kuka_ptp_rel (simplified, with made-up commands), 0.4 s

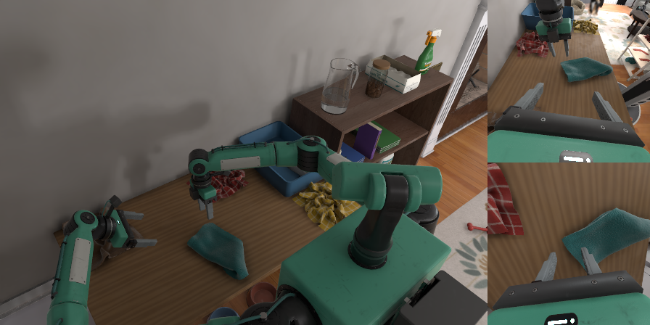R joints 82 9 -90 66 93 -90 -27, 646 15 81, -18 2 -98, -98 10 18, 50. L joints 74 57 -77 86 134 -70 -83, 623 254 179, -7 -81 -58, -99 13 -7, 100. Torso joints 657. Base. Camera -157 535 1158, 57 -49 -66, -62 -78 4

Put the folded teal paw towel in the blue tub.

R: PTP_REL {A1 -0.55, A2 -2.75, A3 0.02, A4 -6.72, A5 0.16, A6 -1.21, A7 -8.50}
L: PTP_REL {A1 0.03, A2 0.03, A3 -0.01, A4 0.10, A5 -0.02, A6 0.04, A7 0.06}
